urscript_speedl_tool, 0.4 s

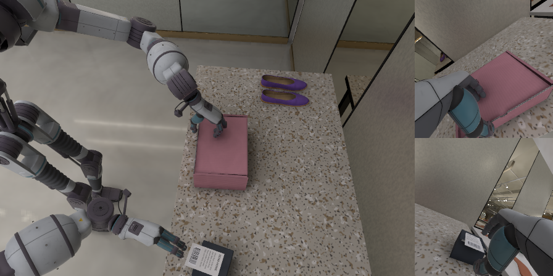R -114 989 247, 62 75 -22, 65 -65 -39, 68, tips 21 14 153, 30 102 155, 6 103 154. L -8 969 691, -15 99 1, -99 -15 7, 66, tips 21 -15 153, 30 -100 155, 6 -101 154. Base. Camera 1107, 0 83 56, 100 0 0

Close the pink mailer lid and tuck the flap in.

speedl(in_tool([0.002, 0.010, 0.062, 0.00, 0.00, 0.00]), a=5) # right
rq_move(134) # right
set_thumb([0.000, 0.017, 0.000]) # right
set_index([0.002, -0.014, 0.000]) # right
set_middle([0.000, -0.016, 0.000]) # right
speedl(in_tool([-0.017, 0.010, -0.068, 0.03, 0.05, 0.01]), a=5) # left
rq_move(112) # left
set_thumb([0.000, 0.000, 0.000]) # left
set_index([0.000, 0.000, 0.000]) # left
set_middle([0.000, 0.000, 0.000]) # left
set_base([0.000, 0.000, 0.000])
